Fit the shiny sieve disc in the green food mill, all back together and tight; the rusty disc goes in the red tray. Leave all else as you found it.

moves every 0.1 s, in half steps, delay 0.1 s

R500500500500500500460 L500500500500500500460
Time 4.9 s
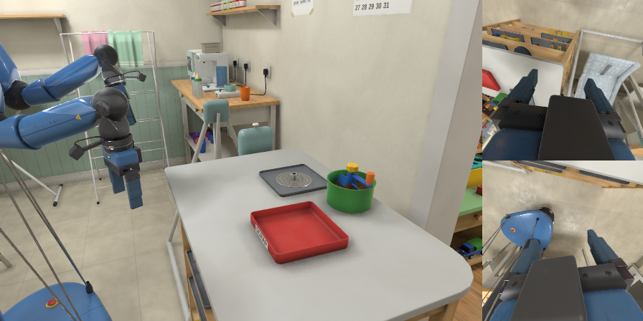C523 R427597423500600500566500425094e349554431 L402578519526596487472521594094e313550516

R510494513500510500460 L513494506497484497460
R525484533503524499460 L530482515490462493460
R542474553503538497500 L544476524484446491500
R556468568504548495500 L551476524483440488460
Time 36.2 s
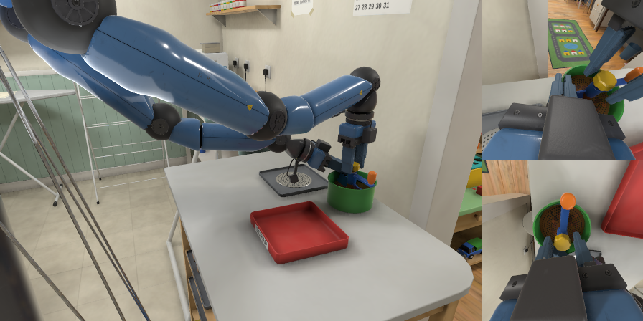C523 R573593451500600500411500455042e509542404 L576600466590543502503500400006e446557454

R499498497500610500500
R500500500500610500500
R500500500500596500500
R500498500500554500500
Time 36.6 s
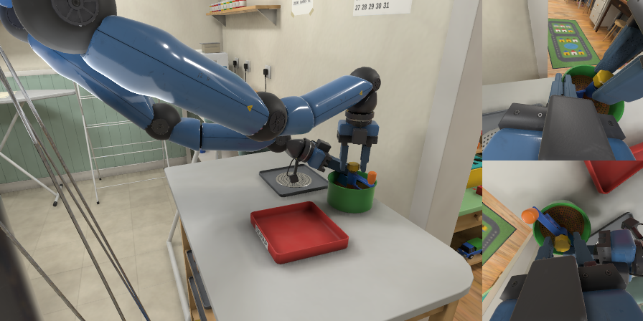C523 R573593451500600500404500527042e509542404 L576600466590543502503500400006e446557454

hold
hold
hold
R498500499500500500460
R498500499500500500460
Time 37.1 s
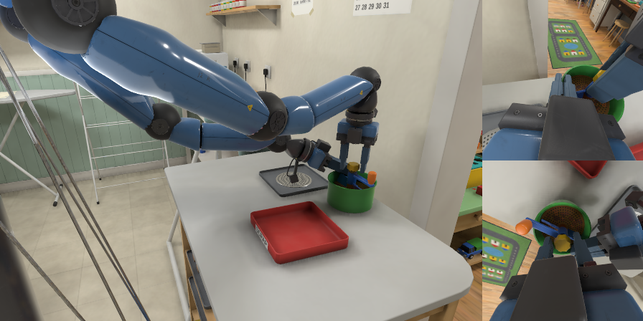C523 R573593451500600500413500549042e509542404 L576600466590543502503500400006e446557454

R500500500500500500460
hold
R497498501500500500490
R497498501501500498490
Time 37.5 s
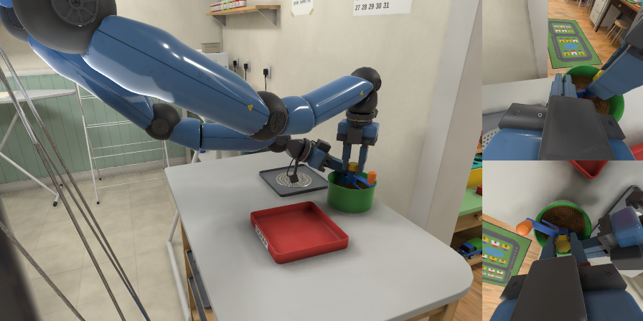C523 R573593451500600500413500549030e509542404 L576600466590543502503500400006e446557454

R497498501500486500490
R499498502500444500500
R499498502500406500500
R497498501500392500500
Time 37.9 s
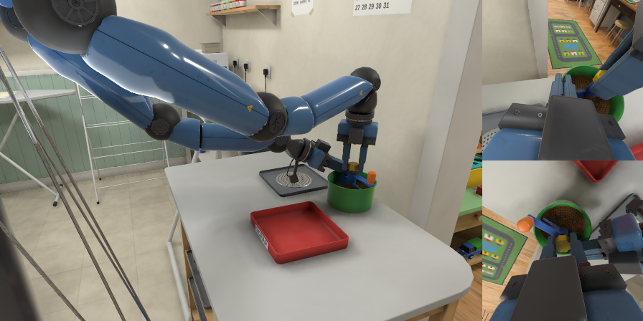C523 R573593451500600500403500523030e509542404 L576600466590543502503500400006e445557454

R497498501500390500500
R497498501500388500500
R497498501500388500500
R497500501500388500500
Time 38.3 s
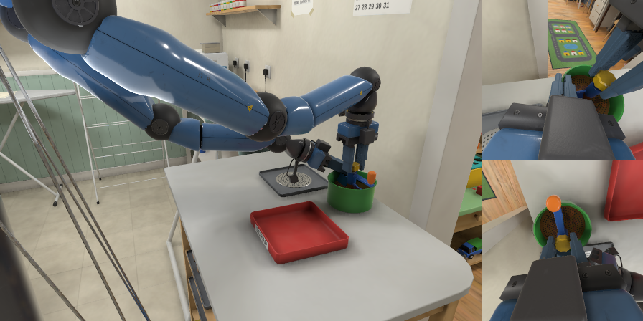C523 R573593451500600500412500453030e508542404 L576600466591542502502500400006e445558454

R497500501500390500500
R497500501499390502500
R497500501499390502500
R496500500501388503500
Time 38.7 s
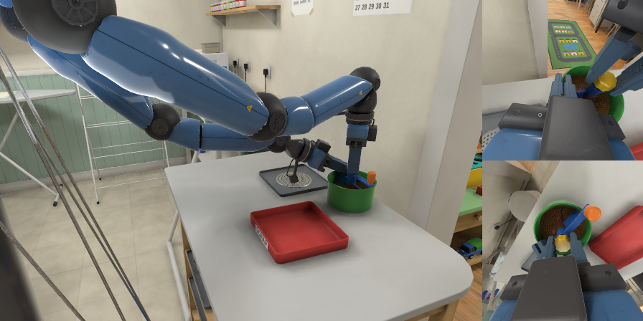C523 R573593451501600500476500403030e509542404 L576600466591542502503500400006e445557454

R496498500501388503500
R496498500500388500500
R496500500500390500500
R496500500499390502500
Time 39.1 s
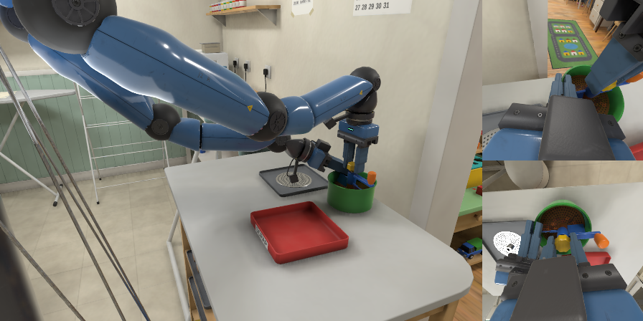C523 R573593451501600500556500417030e508542404 L576600466590543502502500400006e445558454

R496500498499388502500
R496500498499388502500
R496500498499390502500
R496498498499390502500
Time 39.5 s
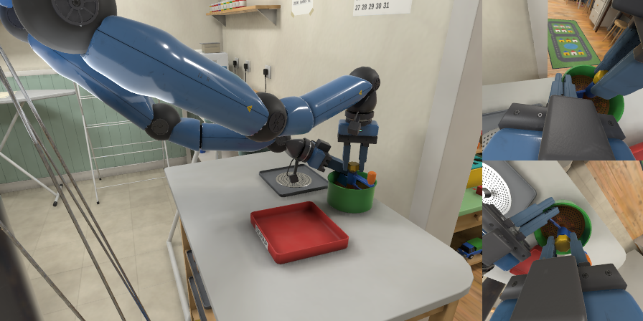C523 R573593451501600500599499486030e508542404 L576600466590543502502500400006e445557454

R498498499499388502500
R498498499499388502500
R498498499500390500500
R499498497500390500500
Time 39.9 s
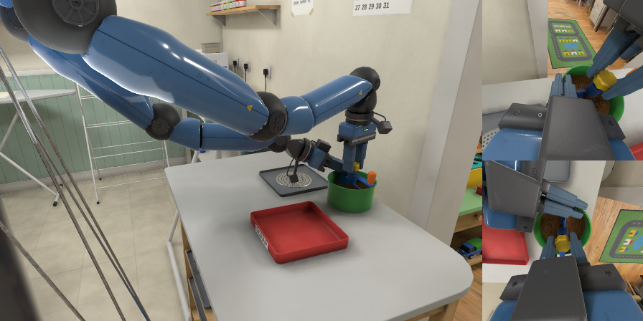C523 R573593451500600500577500564030e508542404 L576600466590543502502500400006e446557454

R499498497499390502500
R498498499500390500500
R498498499500404500500
R500498500500446500500
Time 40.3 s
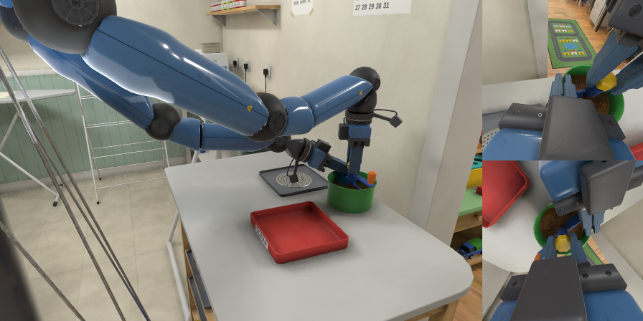C523 R573593451500600500504500600030e508542404 L576600466590543502502500400006e446557454

R500498500500484500500
hold
hold
R500498500500500500512
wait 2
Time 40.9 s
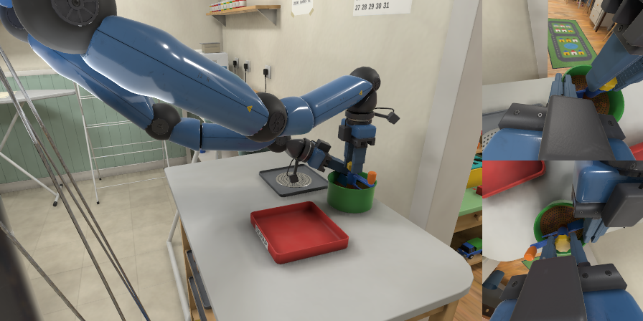C523 R573593451500600500480500598030e508542404 L576600466590543502502500400006e446557454

hold
hold
R498500499
R498500499500514500500
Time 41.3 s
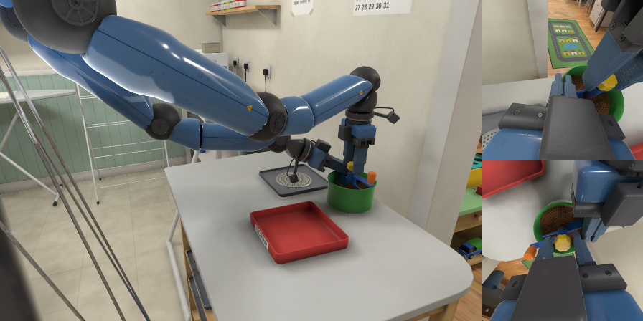C523 R573593451500600500480500598042e508542404 L576600466590543502502500400006e446557454

R498500499500554500500
R500500500500588500500
R500500500500602500500
R500500500500604500500
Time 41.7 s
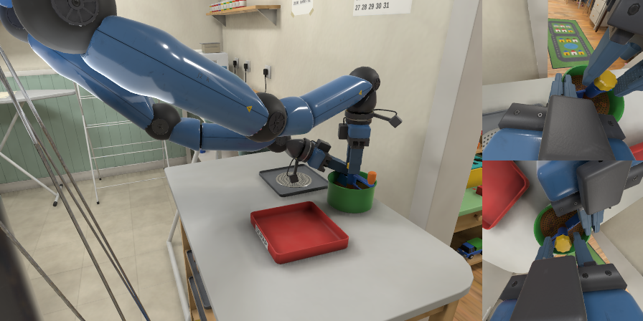C523 R573593451500600500536500593042e508542404 L576600466590543502502500400006e446557454

R498500499499604502500
R498498499499606502500
R501498498500606500500
R501500498500606500500
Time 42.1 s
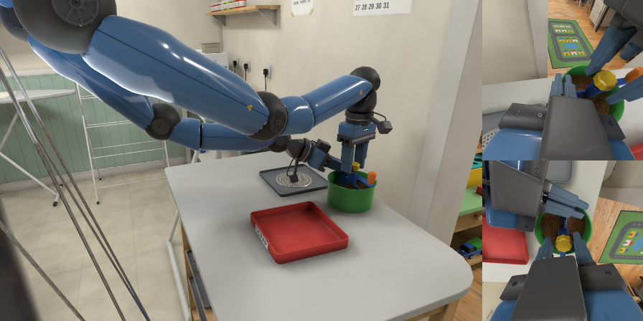C523 R573593451500600500588500548042e509542404 L576600466590543502502500400006e446557454

R500500500500606500500
R500498500500606500500
R500498500500604500500
R498500499500604500500
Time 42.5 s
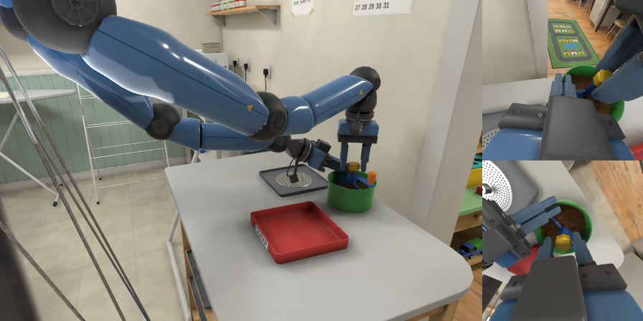C523 R573593451500600500595500470042e509542404 L576600466590543502502500400006e446557454

R498500499500606500500
R500500500500606500500
R500498500500604500500
R500498500500604500500
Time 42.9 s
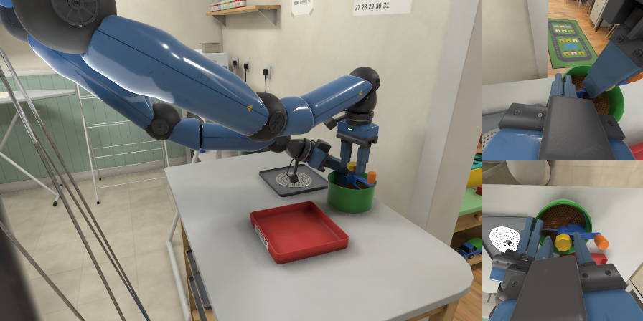C523 R573593451500600500536500407042e508542404 L576600466590543502502500400006e446557454

R500500500500606500500
R500500500500606500500
R498498499500606500500
R498498499500606500500
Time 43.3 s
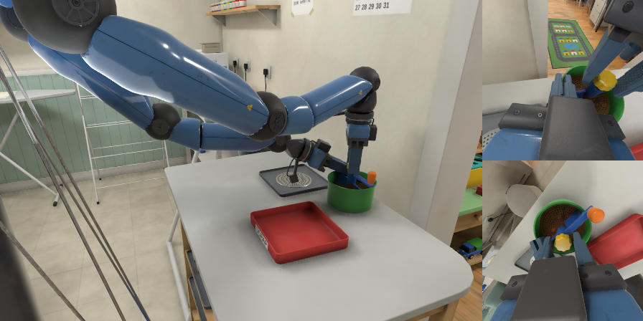C523 R573593451500600500467500406042e509542404 L576600466590543502502500400006e446557454

R500500500500604500500
R501500498500604500500
R501500498500606500500
R498500499500606500500
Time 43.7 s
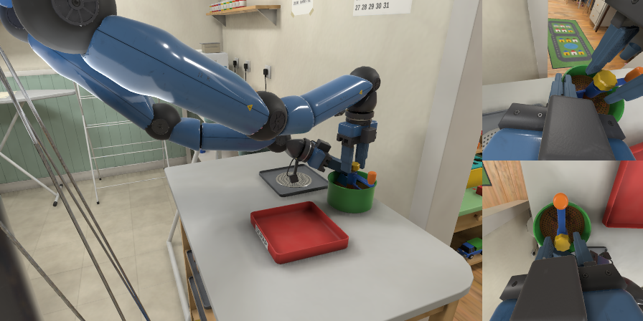C523 R573593451500600500409500458042e509542404 L576600466590543502502500400006e446557454

R500498500500604500500
R500500500500604500500
R500500500501606498500
R498500499500592500500
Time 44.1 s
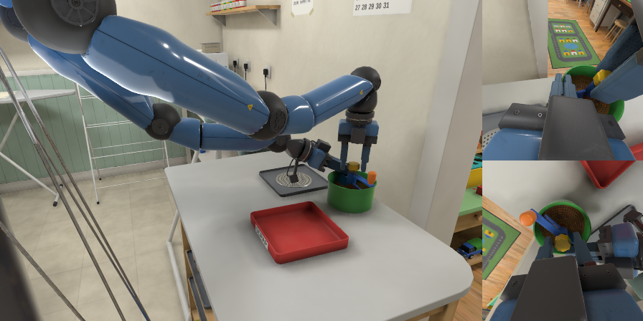C523 R573593451500600500411500545042e509542404 L576600466590543502502500400006e446557454

R498498499500552500500
hold
hold
hold
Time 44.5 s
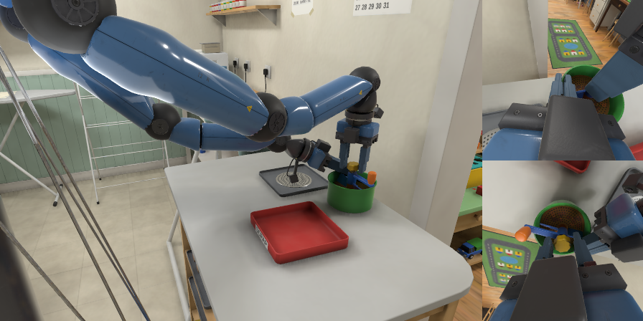C523 R573593451500600500424500564042e508542404 L576600466590543502502500400006e446557454

R500500500500500500460
R500500500500500500460
R500498500500500500460
hold
R500500500500500500468
hold
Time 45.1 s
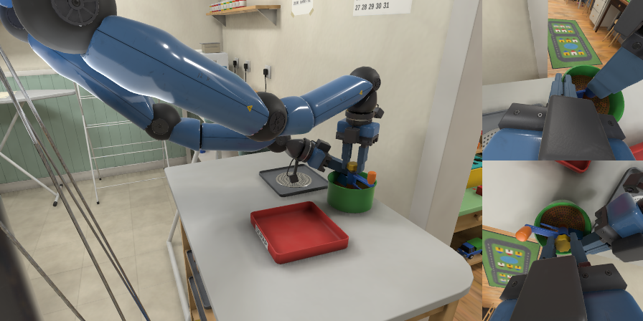C523 R573593451500600500424500565030e509542404 L576600466590543502502500400006e446557454

R497498501500486500500
R497498501500444500500
R497498501500406500500
R497498501500392500500
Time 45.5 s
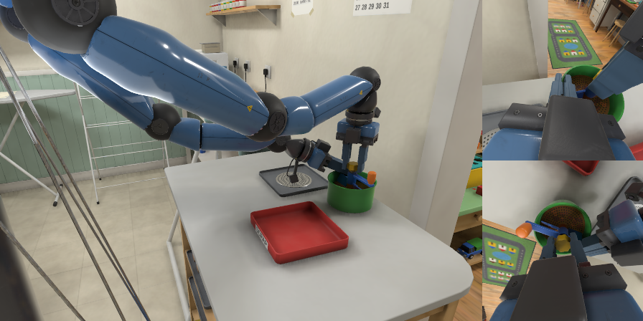C523 R573593451500600500409500541030e508542404 L576600466590543502502500400006e445557454

R497500501500390500500
R497500501500390500500
R497500501500390500500
R497500501500390500500
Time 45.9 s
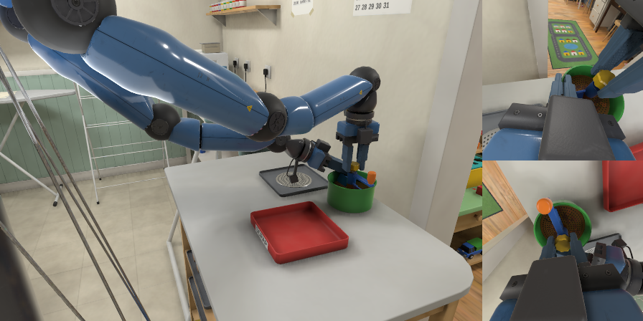C523 R573593451501600500404500471030e508542404 L576600466591542502502500400006e445557454

R497500501499390502500
R497500501499390502500
R497500501502388501500
R496500500502388501500
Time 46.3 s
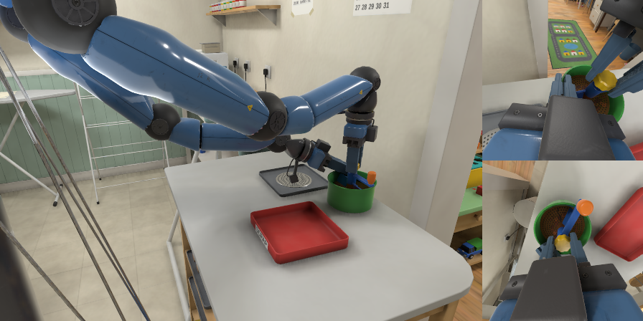C523 R573593451500600500457500410030e509542404 L576600466590543502502500400006e445557454

R496500500500390500500
R496500500499390502500
R497500501499390502500
R497500501499390502500
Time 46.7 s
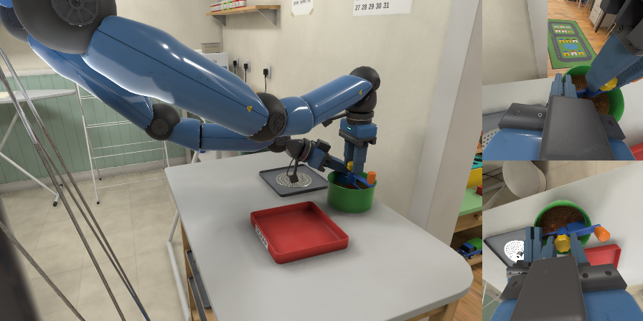C523 R573593451501600500547500412030e509542404 L576600466590543502502500400006e445557454

R496500498499390502500
R496500498500388500500
R496498498500402500500
R496494498499444502500
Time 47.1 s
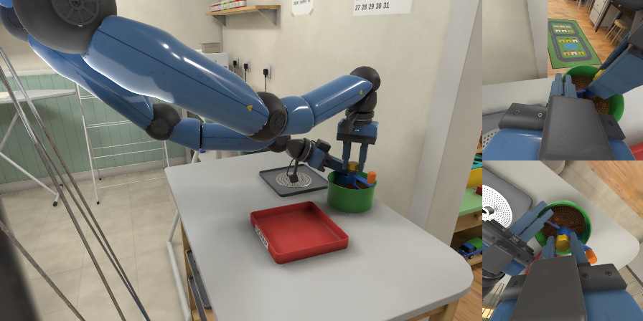C523 R573593451501600500594499466030e508542404 L576600466590543502502500400006e445557454

R498490499
hold
hold
hold
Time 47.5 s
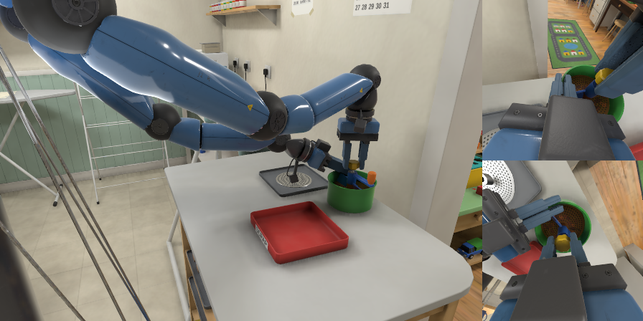C523 R573591451500600500599500489030e509541404 L576600466590543502502500400006e446557454

R499476497503500497500 L500500500501498498536
R501454492504502495500
R508456462503508493500
R515472430503516493500 L500496500
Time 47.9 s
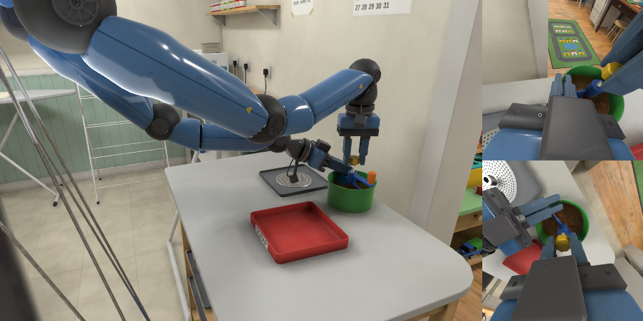C523 R573587450502600502599498489030e508543404 L576600466590543502503500400006e445557454

R518490408504522495500 L498478499
R520504400503522499500 L493458497500500500500
R519522401500520500500 L485442494
R517536405499518502500 L484436487501502503500
